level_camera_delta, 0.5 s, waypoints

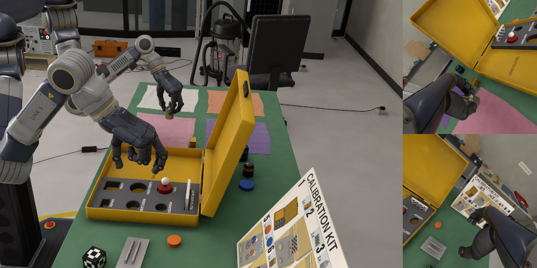R -109 479 687, 0 100 0, 100 0 -5, 62, tips 15 8 125, 23 85 125, 6 85 125, -10 40 66, -22 39 60. L -84 634 1262, 0 100 0, -84 0 54, 21, tips 15 -31 124, 24 -63 126, 5 -69 125, -10 -43 56, -22 -41 51. Base. Camera 771, 3 50 87, 100 -6 0

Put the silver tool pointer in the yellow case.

R500500500500500500501t500500500i500499500m500500500r500500500l500500500 L488499296500500500485t502482494i498509497m500508497r500500500l501500500 B500500500
